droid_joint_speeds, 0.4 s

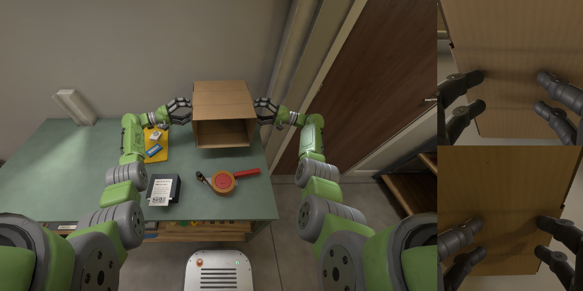R joints 22 42 14 32 127 -112 -56, 704 -174 1088, 34 94 1, 0 -1 100, 55, tips 19 -35 147, 18 36 147, -18 35 147, -18 -36 147. L joints 18 37 19 33 125 -107 -57, 704 137 1088, 34 -94 1, 1 -1 -100, 55, tips 19 36 147, 18 -36 147, -18 -35 147, -18 36 147. Torso joints 742. Base. Head 0 52. Camera 111 0 1581, 61 0 -79, 0 -100 0

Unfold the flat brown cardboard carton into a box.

[0.00, 0.03, -0.04, -0.04, 0.00, 0.00, -0.04, 0.59, 0.000, 0.000, 0.000, 0.000, 0.000, 0.000, 0.000, 0.000, 0.000, 0.000, 0.000, 0.000, 0.00, 0.00, 0.01, -0.06, 0.00, 0.00, -0.04, 0.58, 0.000, 0.000, 0.000, 0.000, 0.000, 0.000, 0.000, 0.000, 0.000, 0.000, 0.000, 0.000, 0.069, 0.000, 0.000, 0.000, 0.00, 0.00]
